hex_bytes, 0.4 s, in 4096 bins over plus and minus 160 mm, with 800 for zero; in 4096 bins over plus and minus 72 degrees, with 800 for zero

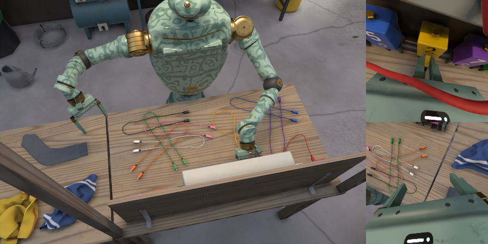R -408 1056 596, 37 86 -36, -69 0 -72, 110. L 303 1236 429, 14 71 -69, -98 -1 -20, 13. Base. Camera 1320, -1 87 49, 100 1 0

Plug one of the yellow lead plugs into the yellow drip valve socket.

8008008008008008000007FE7F7800800800800BF77FC800801
